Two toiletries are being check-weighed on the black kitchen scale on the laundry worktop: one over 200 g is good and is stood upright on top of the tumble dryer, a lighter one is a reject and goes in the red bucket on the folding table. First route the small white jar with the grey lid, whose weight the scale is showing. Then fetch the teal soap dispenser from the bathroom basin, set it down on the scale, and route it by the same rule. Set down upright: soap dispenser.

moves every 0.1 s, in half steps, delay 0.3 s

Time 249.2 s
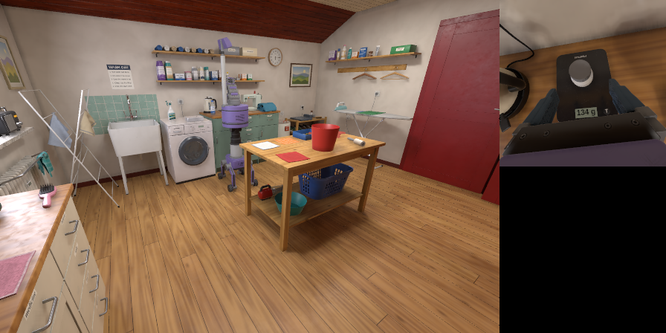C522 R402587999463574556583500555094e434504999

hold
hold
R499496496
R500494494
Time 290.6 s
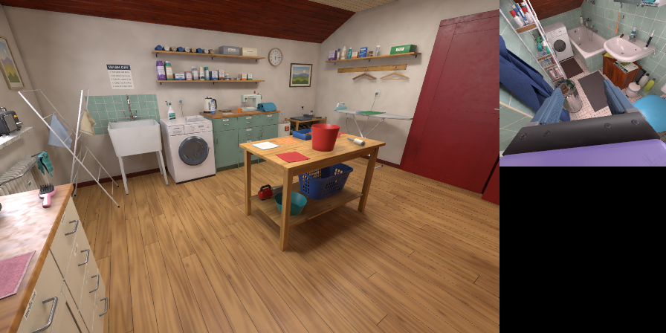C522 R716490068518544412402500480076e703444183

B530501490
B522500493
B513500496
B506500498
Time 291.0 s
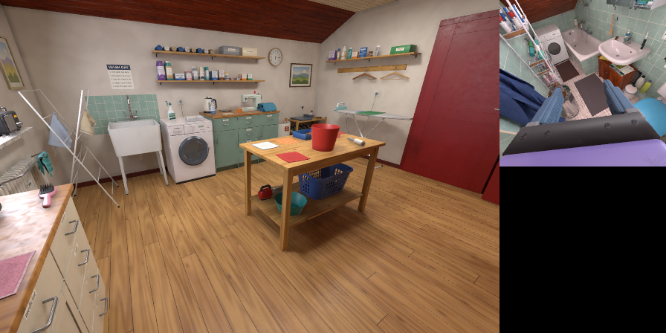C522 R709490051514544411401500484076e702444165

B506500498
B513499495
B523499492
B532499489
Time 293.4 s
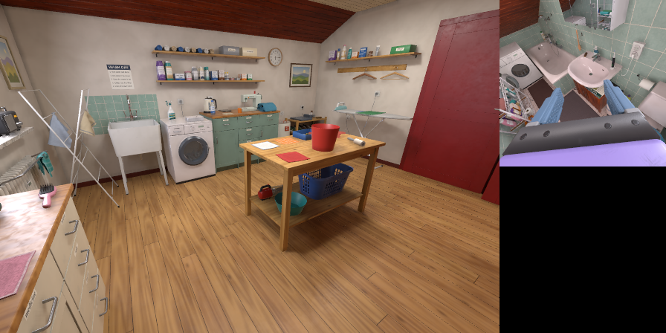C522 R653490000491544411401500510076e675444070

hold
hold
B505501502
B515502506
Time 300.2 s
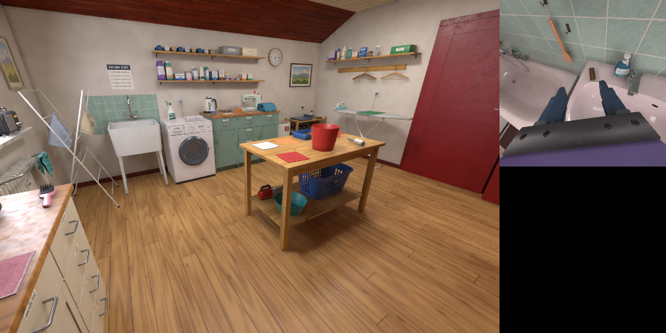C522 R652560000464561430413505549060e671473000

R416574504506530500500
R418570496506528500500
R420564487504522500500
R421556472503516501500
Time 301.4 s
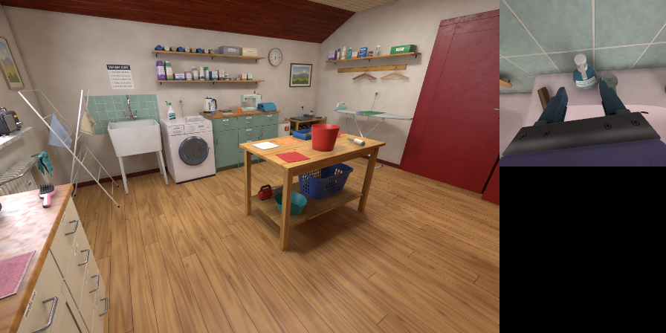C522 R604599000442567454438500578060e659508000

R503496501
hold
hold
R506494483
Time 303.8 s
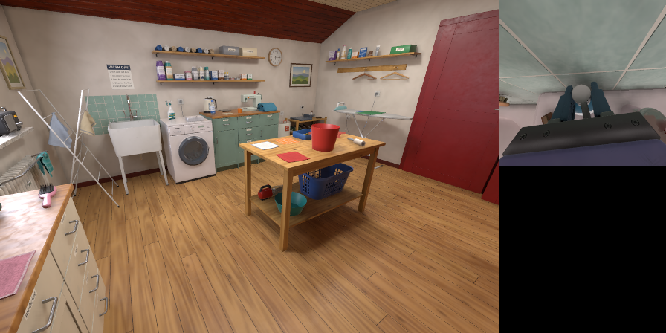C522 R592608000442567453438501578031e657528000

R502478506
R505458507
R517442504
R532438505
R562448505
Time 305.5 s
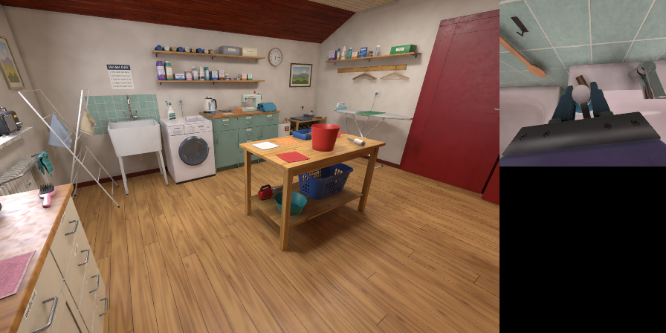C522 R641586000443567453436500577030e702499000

R583428529500488500500
R583428529500488500500
R583430529500488500500
R585430528500488500500
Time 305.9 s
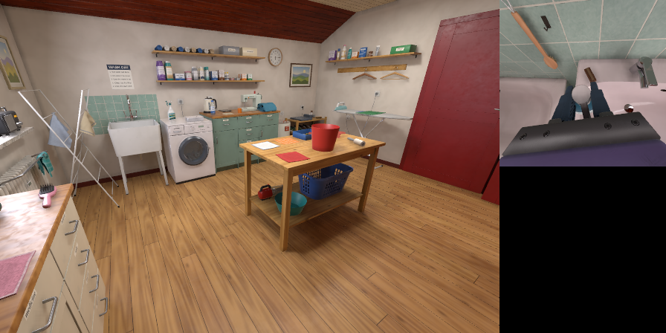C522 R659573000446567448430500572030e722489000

R584430531500488500500
R583432529500486500500
R585428528498486501500
R586432530499488498500
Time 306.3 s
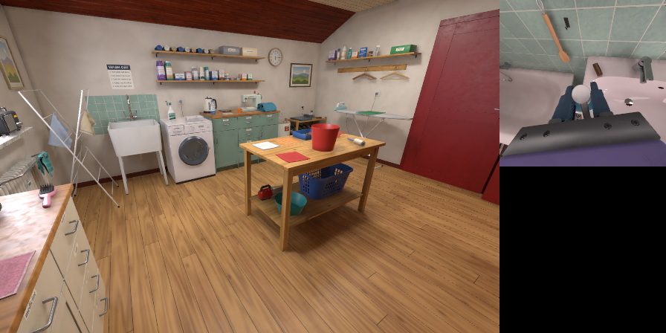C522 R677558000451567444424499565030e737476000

R585430528499488498500
R585434528499486498500e484436559
R584432526500486500500e490446559
R583432527500488500500e485452557
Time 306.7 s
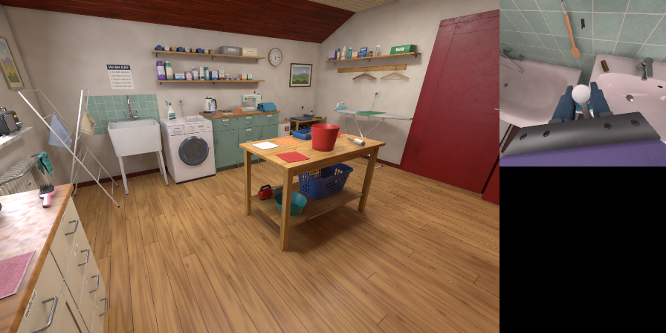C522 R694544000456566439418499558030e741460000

R577436529500488500500e482460554
R569440525497488499500
R562448522499490498500
R547458517500492500500
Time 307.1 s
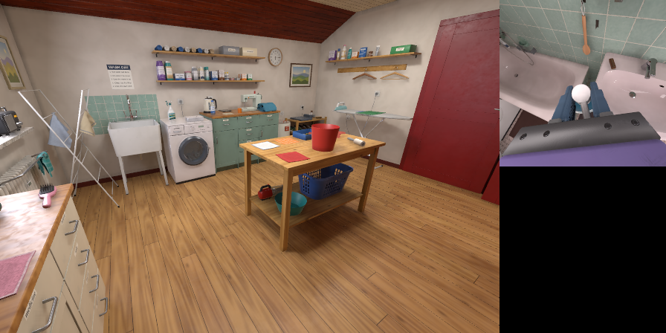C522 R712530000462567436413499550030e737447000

R536466512498494501500
R520478508
R510490505
hold
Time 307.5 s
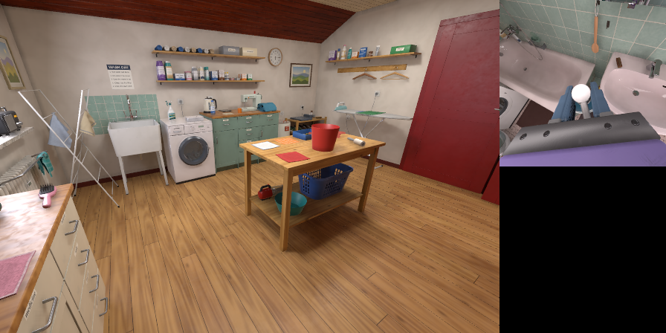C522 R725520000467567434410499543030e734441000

hold
R499494503
hold
B499500499
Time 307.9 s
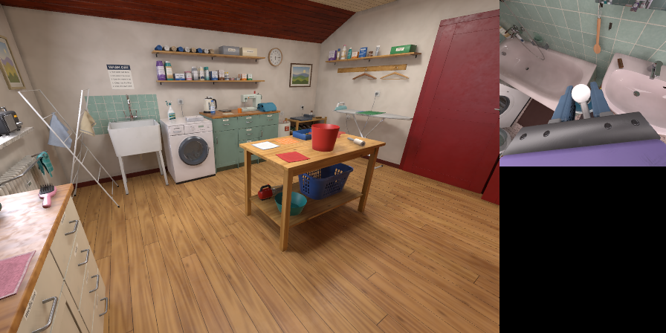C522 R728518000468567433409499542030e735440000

R499496503 B493499497
B483498494
B472496490
B463495486
B455495482
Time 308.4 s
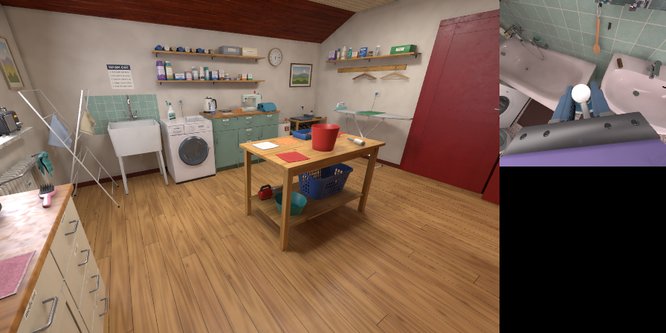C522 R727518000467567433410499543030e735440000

B448494479
B442494477
B437493476
B434493474
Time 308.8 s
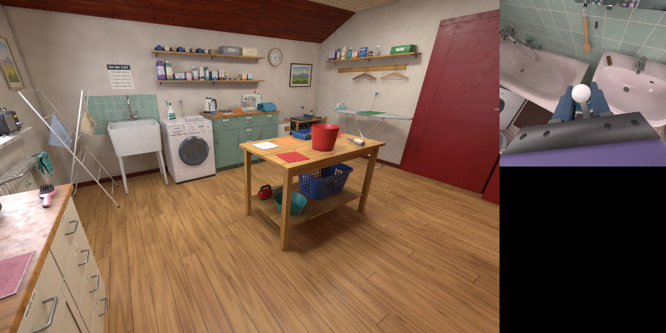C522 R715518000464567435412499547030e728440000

B432493474
B433493474
B434493474
B437493475
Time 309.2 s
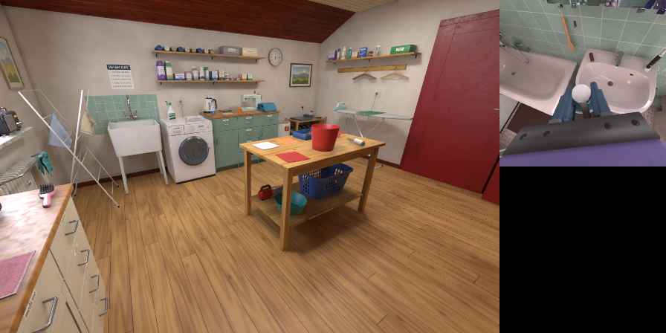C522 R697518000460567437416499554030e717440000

B442493477
B448494480
B455495483
B463496486
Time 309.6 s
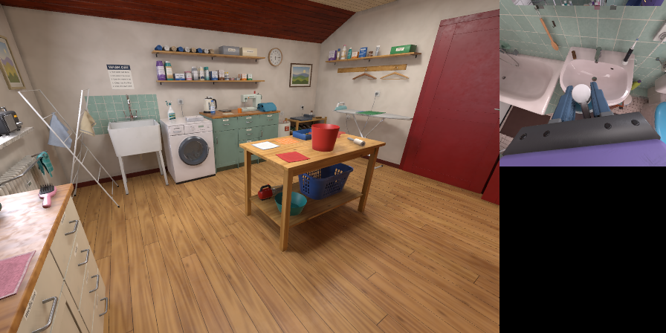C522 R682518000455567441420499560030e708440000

B473497489
B483498493
B492499497
B495500499
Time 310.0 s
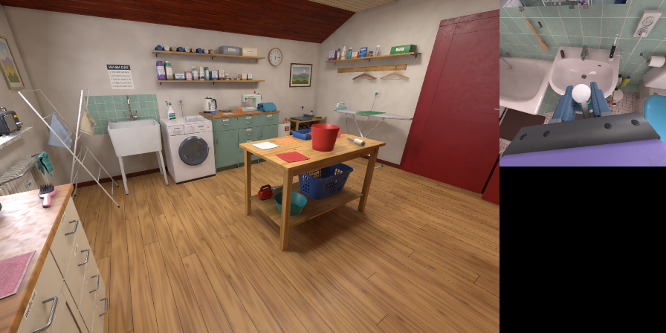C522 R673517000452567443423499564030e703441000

B490500497
B480501495
B470502493
B461502491
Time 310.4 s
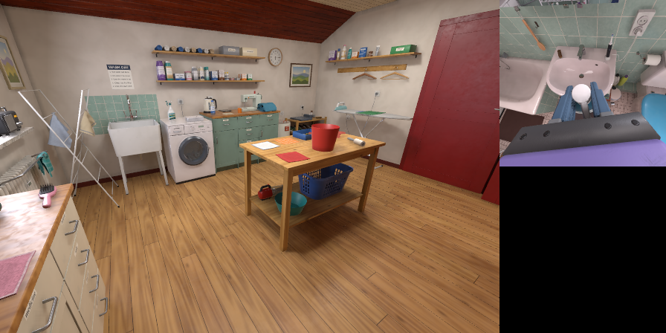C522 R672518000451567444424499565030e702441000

B454502489
B447503487
B442504486
B437504485
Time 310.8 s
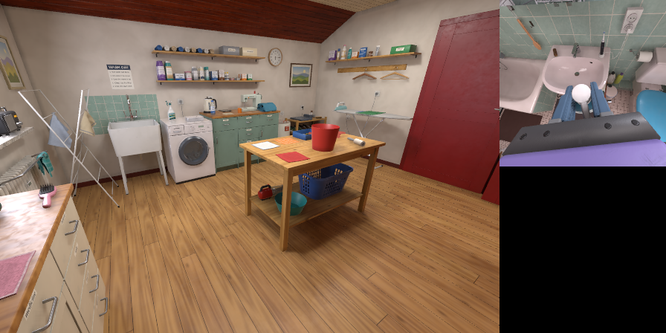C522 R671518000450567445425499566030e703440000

B433504484
B431504484
B430504483
B431504483
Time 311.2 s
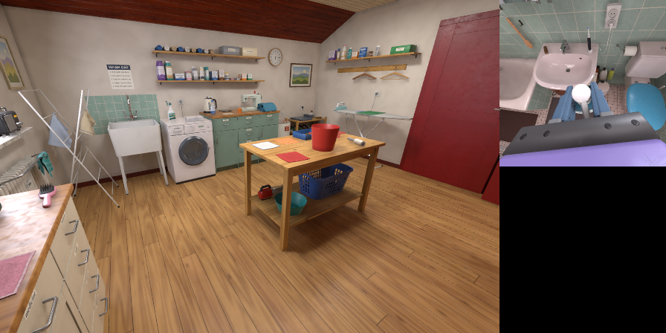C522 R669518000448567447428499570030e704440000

B432504484
B435504485
B439504485
B444503486
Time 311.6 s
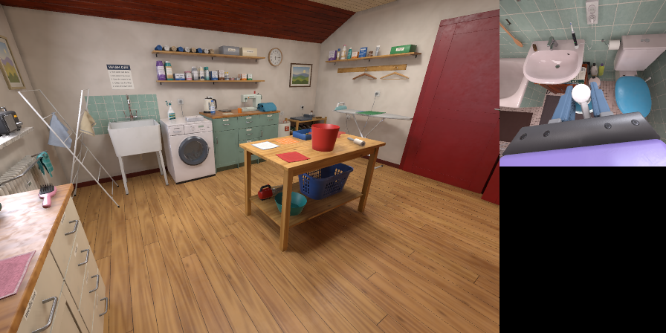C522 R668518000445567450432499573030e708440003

B450503488
B457502490
B465502492
B474501494
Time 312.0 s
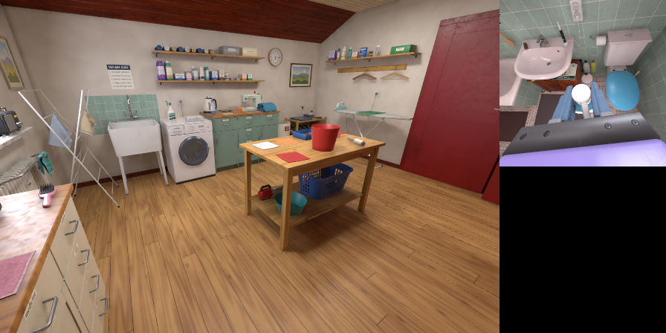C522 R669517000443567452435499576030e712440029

B483501496
B492501498
B496500500
B495499501
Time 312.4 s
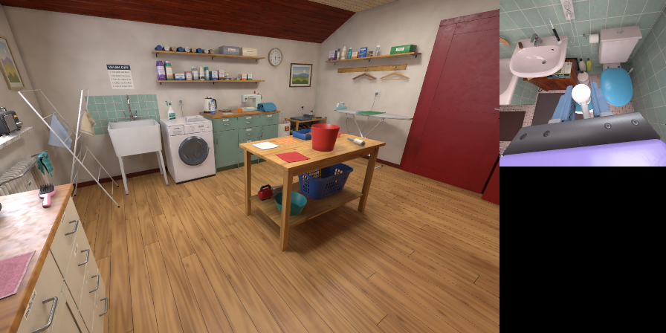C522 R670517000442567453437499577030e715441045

B491499503
B487498504
B482497506
B477496507
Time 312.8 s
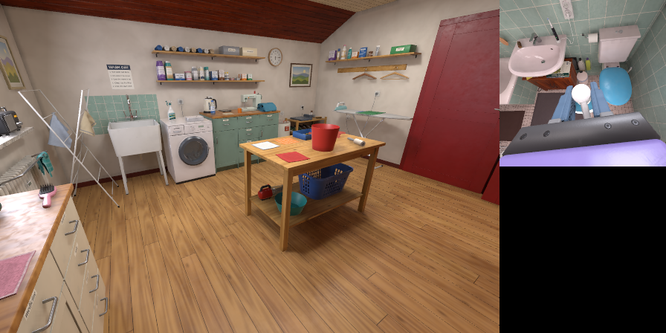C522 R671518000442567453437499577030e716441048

B472496508
B468495510
B465494511
B461494512
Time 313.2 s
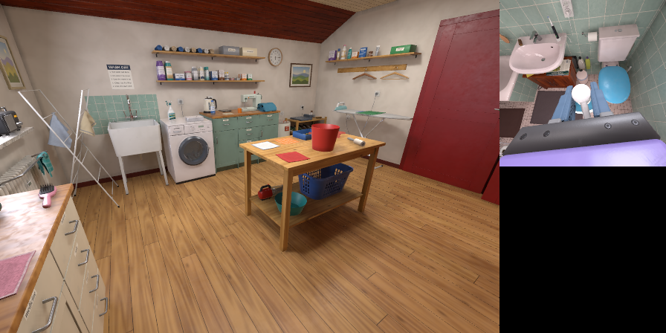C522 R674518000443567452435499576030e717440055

B457493513
B453492515
B450492516
B446491517
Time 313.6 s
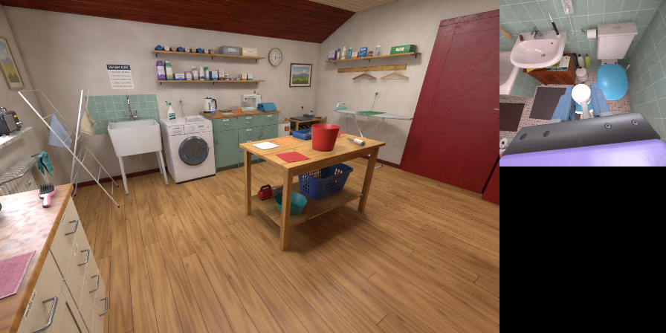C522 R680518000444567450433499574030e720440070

B443491517
B440490518
B438490519
B436489520
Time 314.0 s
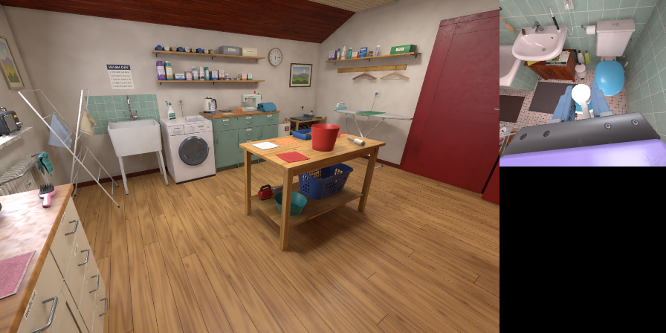C522 R687518013447567448429499571030e723440091

B434489521
B432488522
B430488522
B428488522
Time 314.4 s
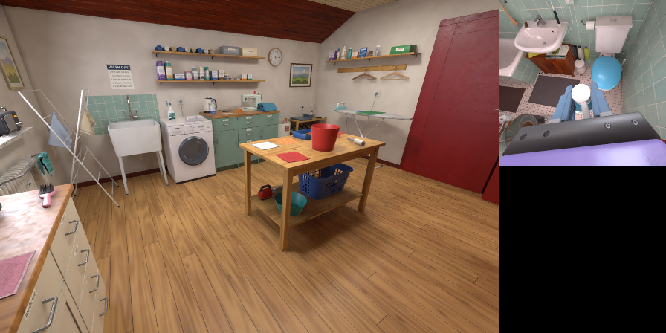C522 R694518038450567445425499566030e726440118

B427488522
B426487523
B426487523
B426487523
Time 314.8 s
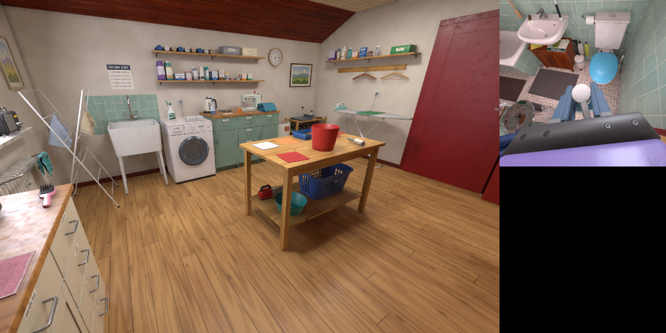C522 R700518067454567441421499561030e726440148

B426488523
B425487523
B426487523
B427487523
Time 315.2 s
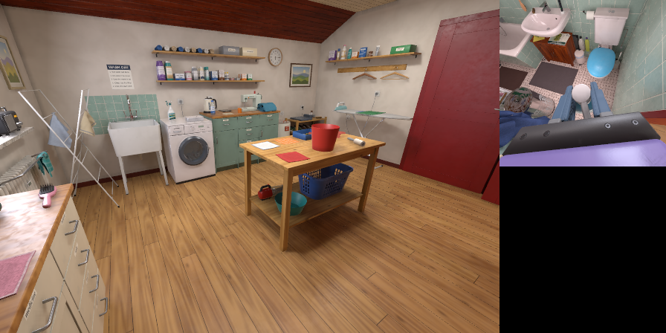C522 R705518097458567438417499556030e725440181

B429488522
B429488522
B431489522
B433489521
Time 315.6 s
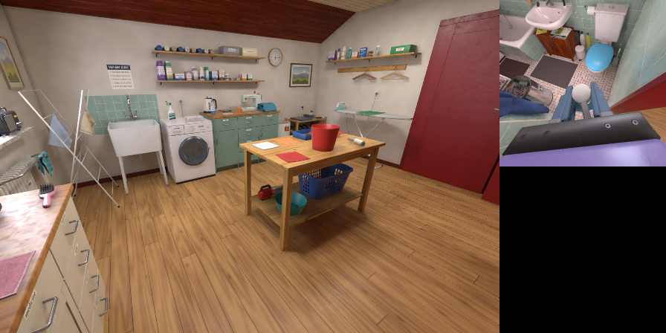C522 R707518128463567436413499550030e722440213

B435489520
B437489519
B440490519
B443491518
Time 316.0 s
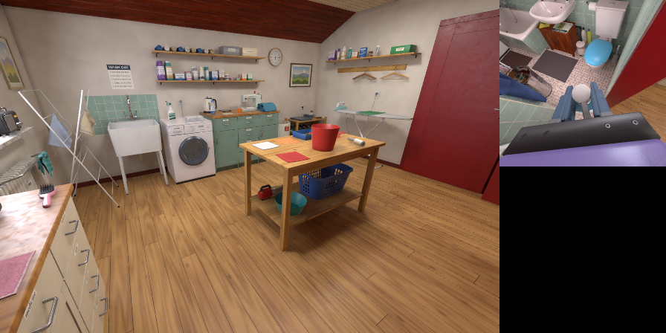C522 R707518157467567433410499544030e717440242

B446491517
B449491516
B452492515
B456493514
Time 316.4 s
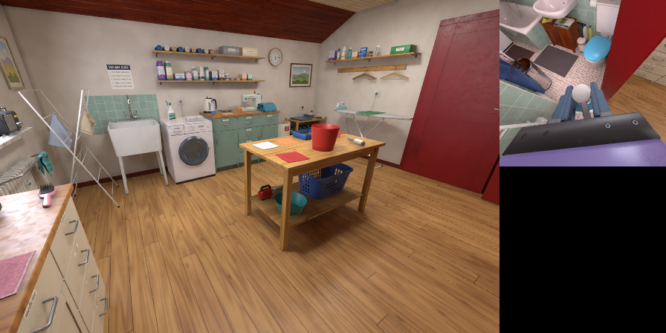C522 R706518181471567432408499539030e710440268

B460494512
B463494511
B467495510
B472496509
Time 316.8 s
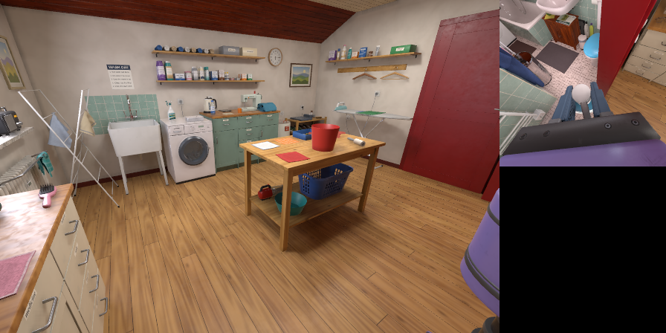C522 R704517201474567430406499535030e704440288

B476496507
B480497506
B485498505
B489498504
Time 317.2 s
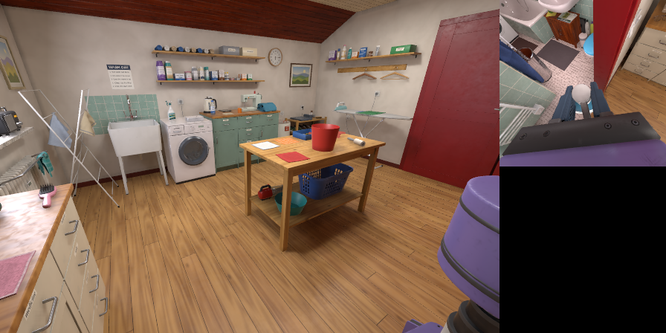C522 R702518214476567429405499532030e700440302

B494499502
B498499500
B500497496
B500493491
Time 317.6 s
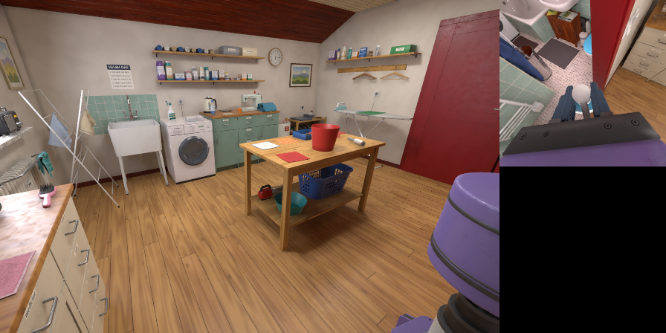C522 R701518220477567429405499531030e697440309

B500488485
B500483480
B500478474
B499474468
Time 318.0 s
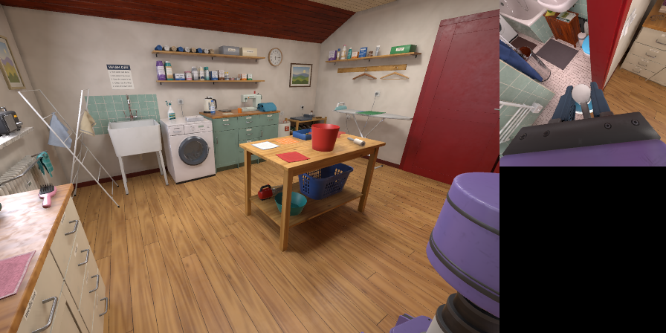C522 R698517219475566430405499532030e695440309

B499470463
B499467458
B498463453
B498459448
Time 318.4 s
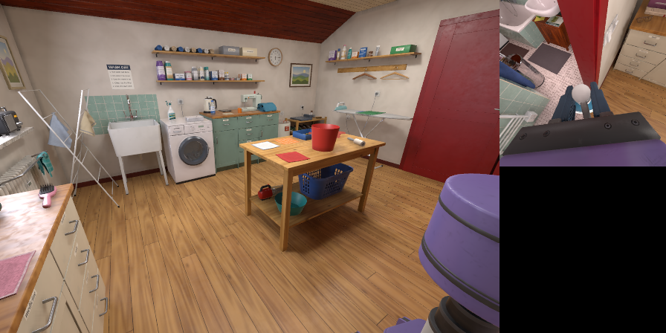C522 R676518215469567432408499540030e682440305

B498455444
B497451440
B497448435
B497446432
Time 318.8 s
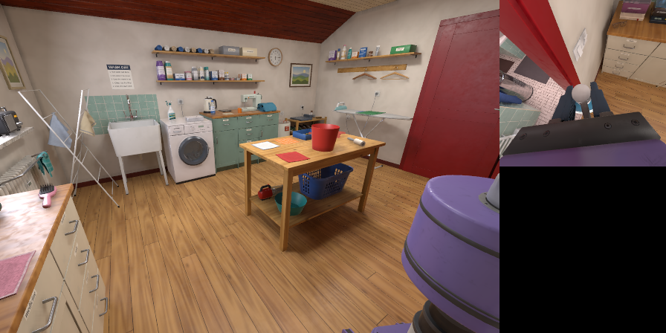C522 R638517213460567437415499553030e659440302

B496443429
B495440426
B495438422
B495436420
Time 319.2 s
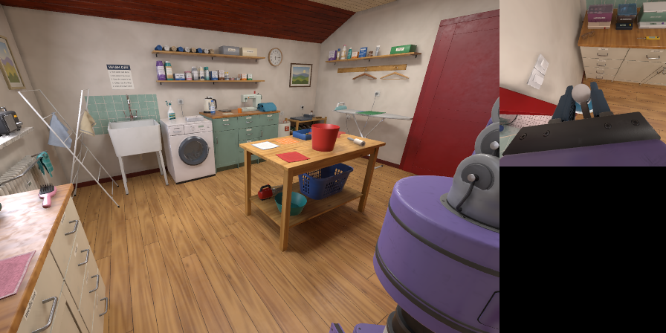C522 R588518219448567446427499569030e626440302

B495435418
B495434416
B495433415
B495431415
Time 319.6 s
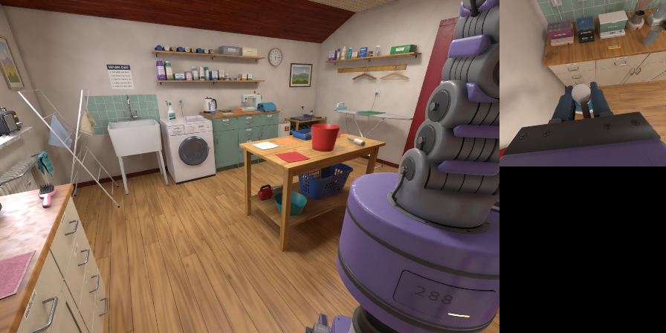C522 R531518240437567460446499584030e588440311

B495431414
B494431414
B494431414
B495432415
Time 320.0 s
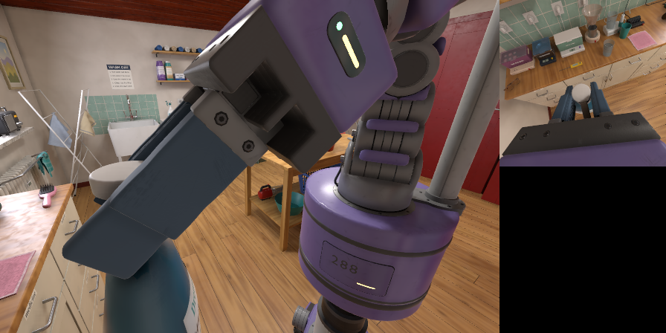C522 R476518277429567477469499595030e550440330

B495433416
B495434417
B495436419
B495437421
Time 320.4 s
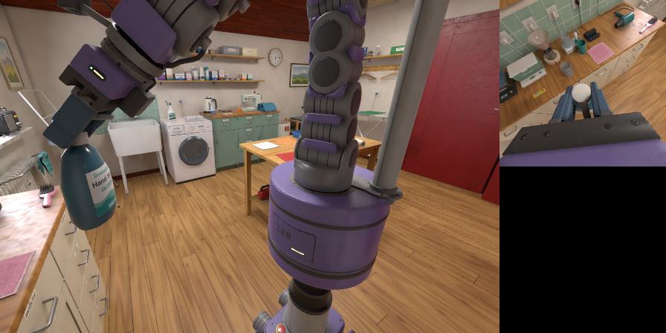C522 R432518327426567496494499600030e518440359

B495439424
B496441427
B496444430
B497447433
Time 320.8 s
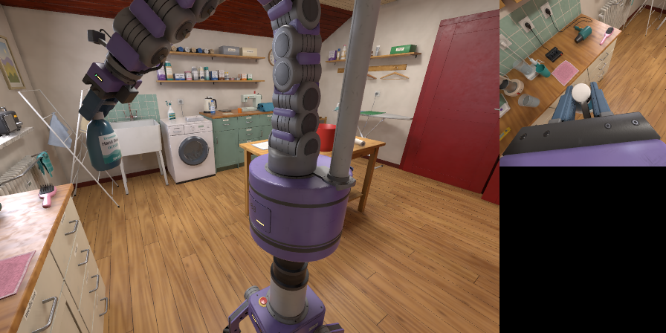C522 R404518382427567515519499598030e495440393

B497450437
B497453441
B497456446
B498460450
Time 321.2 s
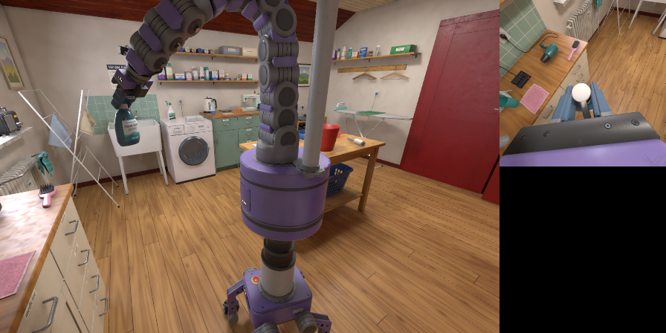C522 R392518435432567529539499592030e482440427

B499464455
B499468460
B499472465
B499477470
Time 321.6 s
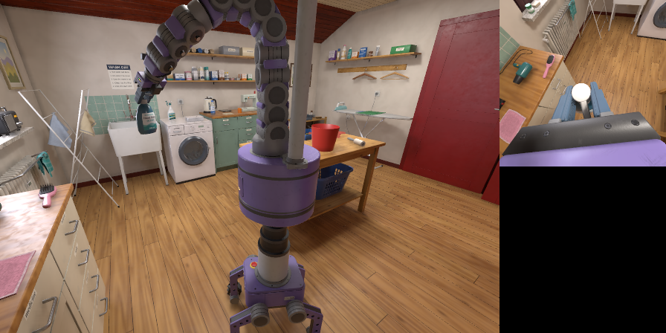C522 R390518472436567539552499586030e478440455

B499481476
B500486482
B500490488
B500494493
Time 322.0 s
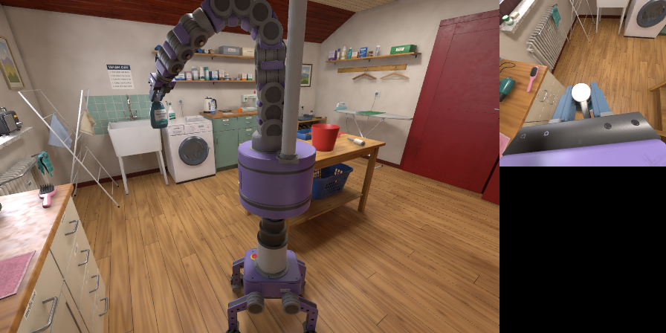C522 R392518502442567546561499579030e477440473

B501498497
B504499497
B509497494
B514495490
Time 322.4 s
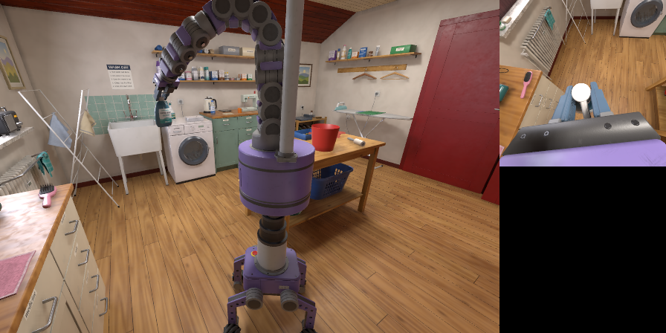C522 R393518510443567548564499577030e477440479

B519493486
B524490482
B529489479
B533488476
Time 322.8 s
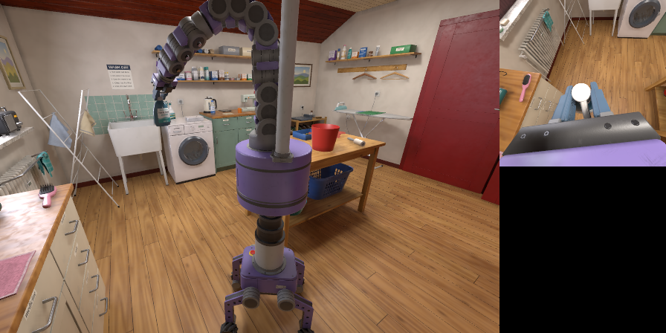C522 R389518514444567550566499575030e474440482

B537486472
B541484469
B546482466
B549481463
